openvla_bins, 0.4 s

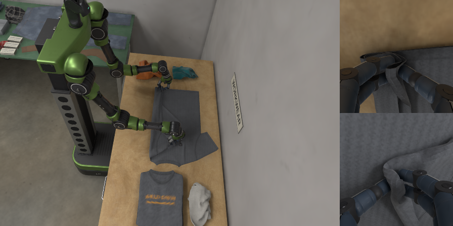R 22 211 1806, -32 53 78, -91 6 -41, 6, tips 0 -13 144, 12 11 146, -12 11 145. L -65 -207 2087, -33 53 78, 91 40 11, 5, tips 0 11 144, 12 -11 146, -12 -12 146. Base. Camera 2432, 10 -56 -82

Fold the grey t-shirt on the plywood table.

129 128 127 127 134 124 79 128 124 128 128 132 128 128 131 128 129 127 127 127 134 124 71 128 132 128 128 125 128 128 124 128 128 128 128
